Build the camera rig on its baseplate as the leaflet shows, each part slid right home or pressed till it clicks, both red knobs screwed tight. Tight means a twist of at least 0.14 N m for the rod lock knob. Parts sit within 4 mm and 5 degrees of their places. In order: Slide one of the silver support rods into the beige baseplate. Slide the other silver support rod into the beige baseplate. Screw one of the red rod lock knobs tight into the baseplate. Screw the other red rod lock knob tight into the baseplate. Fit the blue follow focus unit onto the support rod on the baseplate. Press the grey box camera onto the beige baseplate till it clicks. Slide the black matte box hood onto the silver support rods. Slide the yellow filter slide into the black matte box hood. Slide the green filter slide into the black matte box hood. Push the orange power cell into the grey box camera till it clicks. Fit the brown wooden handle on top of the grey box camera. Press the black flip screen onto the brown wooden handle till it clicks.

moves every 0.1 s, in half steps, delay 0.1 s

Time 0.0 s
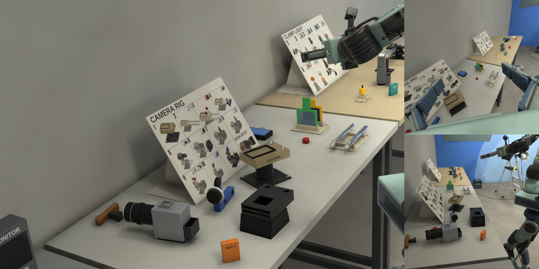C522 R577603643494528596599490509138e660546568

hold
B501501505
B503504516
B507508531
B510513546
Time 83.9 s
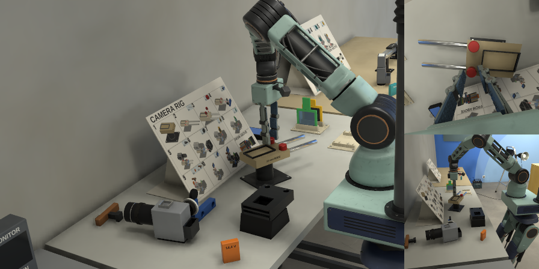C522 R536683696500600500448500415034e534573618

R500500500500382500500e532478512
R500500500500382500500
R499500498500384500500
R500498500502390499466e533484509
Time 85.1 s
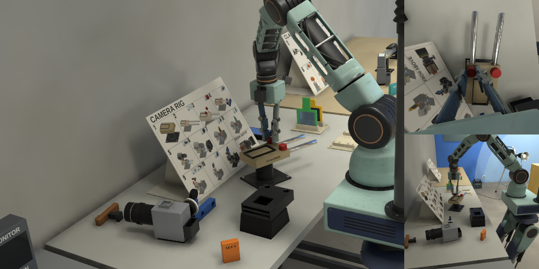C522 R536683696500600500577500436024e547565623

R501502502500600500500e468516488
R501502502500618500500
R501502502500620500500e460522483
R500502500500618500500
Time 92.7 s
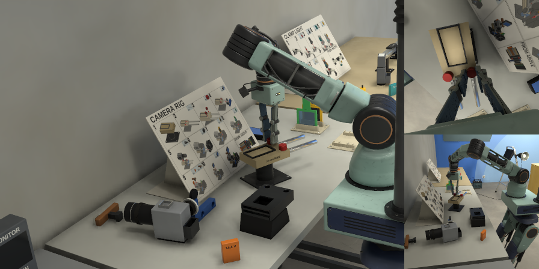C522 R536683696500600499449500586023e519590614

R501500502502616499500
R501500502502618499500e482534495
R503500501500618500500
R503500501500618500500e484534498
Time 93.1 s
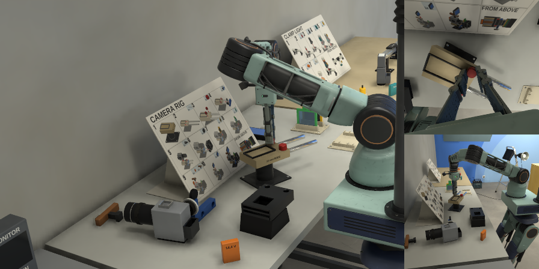C522 R536683696500600500535500594023e515597613

R502500499500620500500
R502500499500608500511e489528498
R500500500500568500500
hold
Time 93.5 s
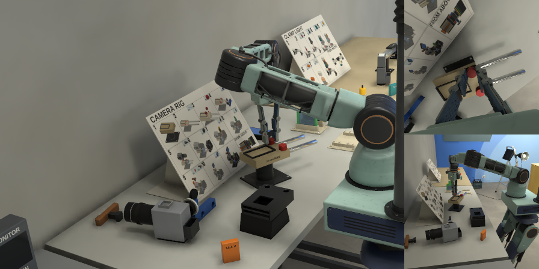C522 R536683696500600500594500534025e512603613

R500502500
R502500499500492500500
R502500499500450500500
R500500500499406498500e507478500
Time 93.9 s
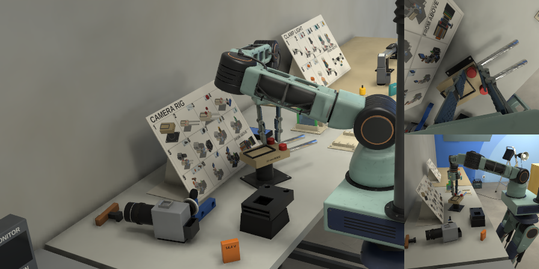C522 R536683696500600500597500526034e512604613

R501502497499386498500
R500502500500382500500e512472499
R502502499500382500500
R502502499500384500500e514470500
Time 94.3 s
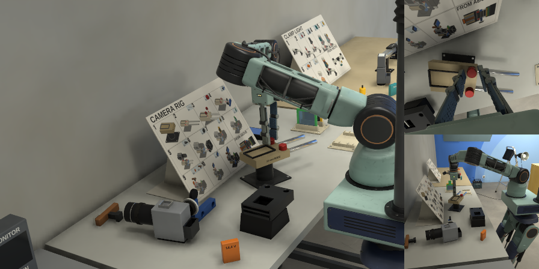C522 R536683696500600500550500587034e514598613

R502502499500384500500
R501502502500380500500e517470503
R501502502500382500500
R500500500500384500500e521468503
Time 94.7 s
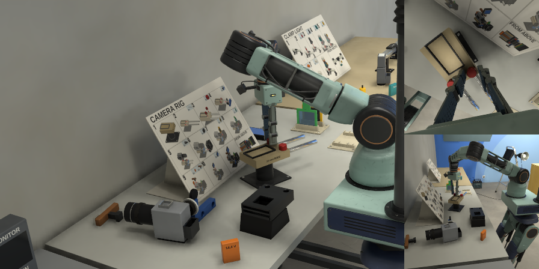C522 R536683696500600499464501593034e518591614

R500498500500382500500
R500498500500382500500e524466503
R498498501500382500500
R500500500500384500500e528468505
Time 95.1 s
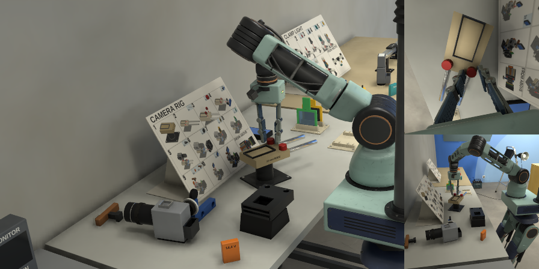C522 R536683696500600500405500530034e523584615

R500500500500384500500
R499500498500382500500e530468509
R501498497500382500500
R509500492499380498500e534470511
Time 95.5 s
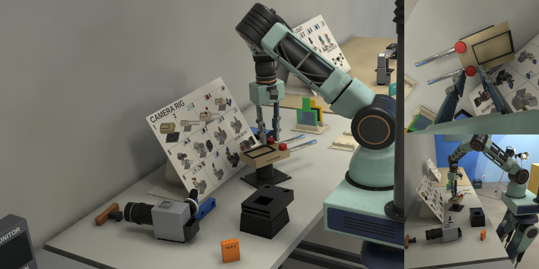C522 R535683697500600501416500446035e529577617

R518502488498380497500e532476512
R503502498499382498500e535478513
R500502500499382498500
R502502499500380500500e536480514
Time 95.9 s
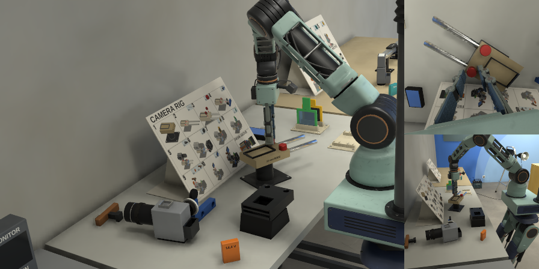C522 R536683696500600500489500401034e537571619

R503502501500382500500
R498500501502390499466
R498500501500432500500
R500500500500476500500
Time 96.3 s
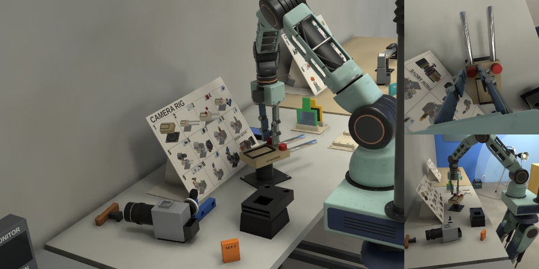C522 R536683696500600500569500428032e545566622

hold
hold
hold
hold
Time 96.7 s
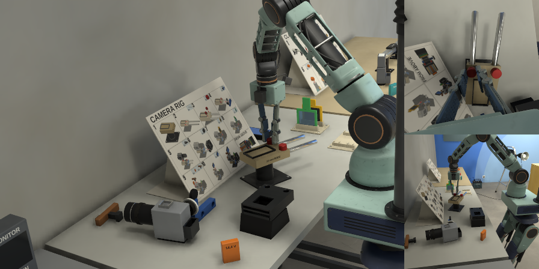C522 R537683696500600500577500436024e546566623

hold
R500500500500550500500e480508492
R500500500500598500500
R500500500500614500500
